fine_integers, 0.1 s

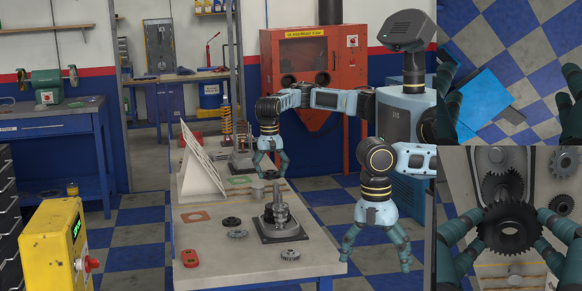R 439 -216 989, 0 -1 -100, 99 -14 1, 53, tips 19 -34 131, 19 35 131, -19 36 131, -19 -35 131. L 413 491 1001, 0 0 -100, -77 64 0, 110, tips 19 63 131, 19 -63 131, -19 -63 131, -19 63 131. Base. Camera 890 1454 1517, -16 -96 -24, -98 18 -7
43879,-21639,98890,23668,20555,-1,5256,1896,-3364,13073,1857,3512,13110,-1857,3558,13114,-1857,-3484,13099,41294,49079,100087,13249,-28449,32,10977,1855,6288,13139,1857,-6309,13118,-1857,-6332,13122,-1857,6311,13115,0,0,0

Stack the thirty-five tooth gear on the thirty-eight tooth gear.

42936,-19924,98153,23364,20894,18,3799,1857,-2115,12836,1857,1339,12649,-1857,1578,12657,-1857,-1439,12650,41280,49081,100089,13251,-28455,24,11025,1856,6346,13202,1857,-6387,13134,-1857,-6316,13126,-1857,6381,13098,-5,-21,2
